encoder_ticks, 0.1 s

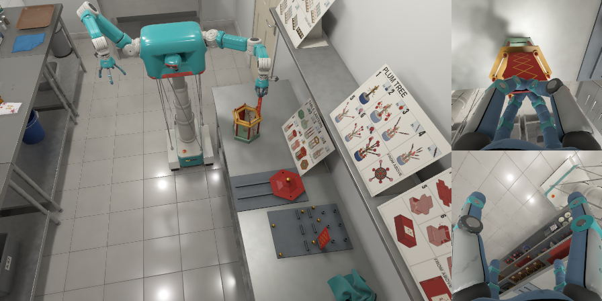R joints 12 144 0 118 -35 78 109, 293 -385 1284, 0 0 -100, 0 100 0, 126, tips 0 -73 123, 72 0 123, 0 72 123, -72 0 123. L joints 78 72 -57 63 -89 99 53, 544 494 1204, 11 -3 -99, 72 69 6, 1, tips 0 7 122, 8 0 122, 0 -7 122, -7 0 122. Torso joints 560. Base. Camera 1814 47 2451, -58 10 -81, 18 98 0
2182,3691,2045,3388,1645,2937,3291,126,0,-73,123,72,0,123,0,72,123,-72,0,123,2941,2865,1399,2766,1035,3171,2645,1,0,7,122,8,0,122,0,-7,122,-7,0,122,560,0,0,2048

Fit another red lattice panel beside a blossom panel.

2181,3691,2046,3388,1645,2937,3291,126,0,-73,123,72,0,123,0,72,123,-72,0,123,2924,2867,1400,2779,1036,3156,2650,0,0,-13,107,-23,0,97,0,23,96,22,0,98,560,0,0,2048
